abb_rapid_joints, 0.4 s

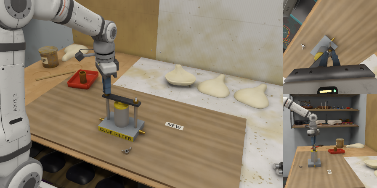R joints 2 8 112 0 60 41, 494 -18 181, 0 0 -100, 69 73 0, 14. Torso joints 348. Base. Camera -181 -424 657, 79 31 -54, 38 -92 3
MoveAbsJ [2.4,8.3,111.8,0.0,59.9,40.9], vmax, fine, tool0;
g_MoveTo 14.2;
Set_torso [347.9];
Set_base [0.0,0.0,0.0];

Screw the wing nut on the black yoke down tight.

MoveAbsJ [2.4,8.3,111.8,0.0,59.9,63.5], vmax, fine, tool0;
g_MoveTo 0.3;
Set_base [0.1,0.0,0.0];
